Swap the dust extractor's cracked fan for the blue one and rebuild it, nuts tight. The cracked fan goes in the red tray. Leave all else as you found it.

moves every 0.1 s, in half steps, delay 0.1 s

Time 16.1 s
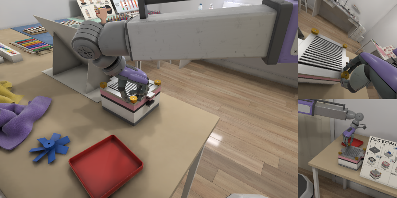C535 R491584372500600500587500548021t515530623i524566623m506565623r491531578l482532571e492529350

Rt500503499i500499500m500497499
Rt501514496i499496499m500492497r500500498l501500499
Rt502523492i498492497m500488495r500499496l501499496
Rt502523491i498490497l502499496
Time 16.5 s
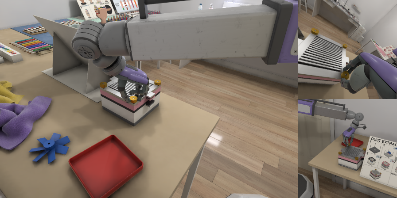C535 R491584372500600500587500548018t515531622i524564623m506564623r491531578l482532570e492529350

Rm499488495r500499496l502499496
R504498502500498500500r500499496l502500496
R503498501500486500500r500499496l501499496
R504498500500472500500t503523491i499490498m500488495r500499496l501499496
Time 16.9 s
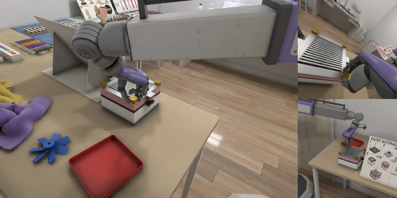C535 R491584372500600500587500549017t515532622i523564622m506563623r492530574l483531565e492530350

R506498499500464500500t503524490i499489497m500487495r500499496l501499496
R504498500500462500500t502526489i498488497r500499496
R504498500501460502500t501528487i498487496m499486494r500499496l500500498
R504498500501462502500t501529487r500499496l500501498
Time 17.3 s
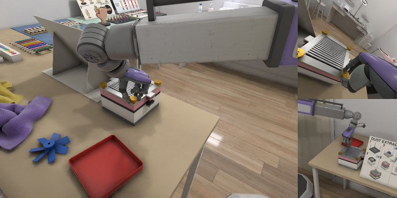C535 R491584372501600500573500568016t517532622i524563623m506562623r492529570l484530560e497529345

R505498501500462500500r500500496
R505498501500462500500t501528487l500501499
R505498501500462500500
R505498501500462500500t500528487r500500497
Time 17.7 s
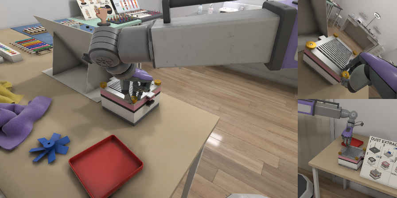C535 R491584372500600500551500586015t517532622i524563622m505561623r492528566l483531557e504529342

R505498501500462500500
R505498501501462502500
R505498501501462502500
R504498502500464500500
